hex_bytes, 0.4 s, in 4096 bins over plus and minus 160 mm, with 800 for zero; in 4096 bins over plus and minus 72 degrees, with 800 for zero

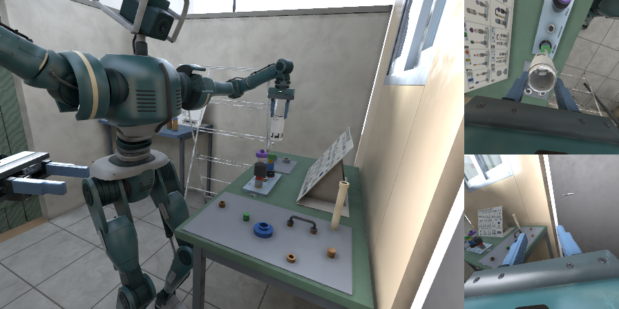R -270 191 379, 100 4 0, 0 0 -100, 56. L 225 157 1088, 2 100 -1, -93 2 38, 50. Base. Camera 458, 2 31 95, 100 -7 0

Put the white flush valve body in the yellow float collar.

8008008008008008007D5900837816800800800A28800800800
